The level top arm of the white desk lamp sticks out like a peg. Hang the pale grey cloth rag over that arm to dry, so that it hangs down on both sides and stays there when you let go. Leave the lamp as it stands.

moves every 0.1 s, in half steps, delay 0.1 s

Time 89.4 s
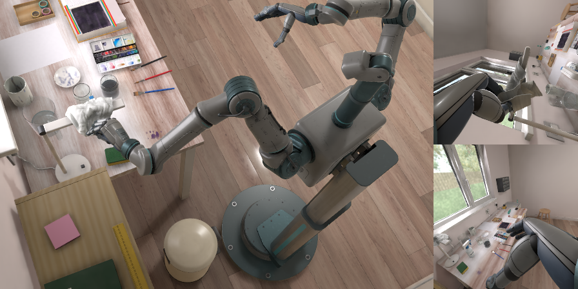C564 R565773478438571465448497586093t515490622i521603619m504605623r487605619l472601598e681775508 L436822408419558514525554420000t517453619i522439623m504447622r488448620l473447607e540755405

L496544507501500496500
L496542507
L496536507499500498500
L497530505499500498500
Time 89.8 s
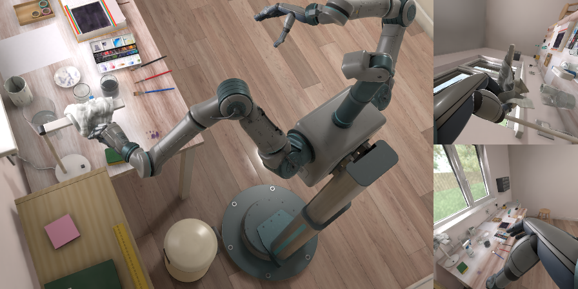C564 R565773478438571465448497586093t515490622i521603619m504605623r487605619l472601598e681775509 L435832409421559514526554420000t518453619i522439623m504447622r488448620l473447607e535759405

L501516502499500498500
L502506499
hold
L500500500
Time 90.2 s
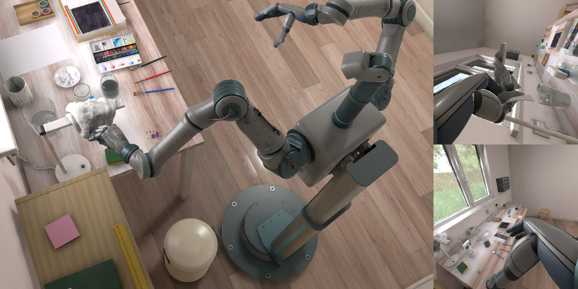C564 R565773478438571465448497586093t515490622i521603619m504605623r487605619l472601598e681775509 L435836410421560514527554420000t518453619i522439623m504447622r488448620l473447607e533761405

hold
hold
L501502498t499495498
L503506495t498501500i499506499m500498500r499496500l499496501
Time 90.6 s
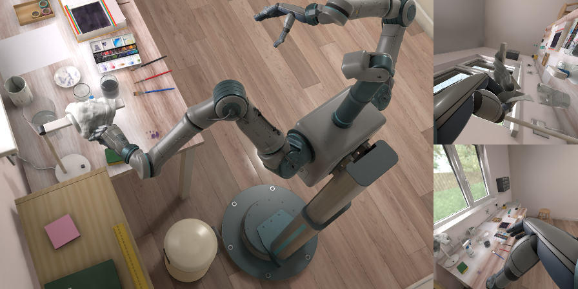C564 R565773478438571465448497586093t515490622i521603619m504605623r487605619l472601598e681775509 L435836410421560514527553420000t518453619i522439623m504447622r488448620l473447607e533761405

L502508493t498513502i499498500m500490500r499489500l498489501
L502508493t498514502i499499500m500491500r500490500l500490501
L502506493t498523502i500487501m500483500r500487500l500489500
L502506493t499509501i500496500m500495500r500495500l501495500
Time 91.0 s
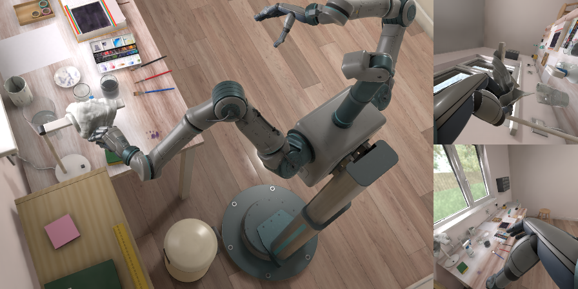C564 R565773478438571465448497586093t515490622i521603619m504605623r487605619l472601598e681775509 L435837409421560514527553420008t516462621i521439623m504440622r487440620l471438608e533761405

L502506493t500514500i500488500m500488500r500490500l499487499
L502508493t500504500i500497500m500497500r500494500l500493500
L502508493t500512500i500488500m500488500r500487500l500487499
L502506493t500504500i500496500m500496500r500494500l501496500
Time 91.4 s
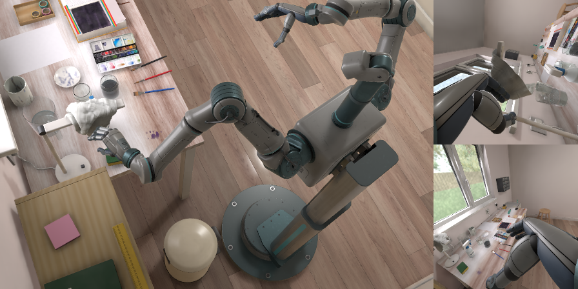C564 R565773478438571465448497586093t515490622i521603619m504605623r487605619l472601598e681775509 L436839407421560514527553420034t515477622i521428623m504428623r487430620l472427608e532762404

L502506493t500511500i500489500m500489500r500488500l501490498
L502506493l500493498
L501504496
hold
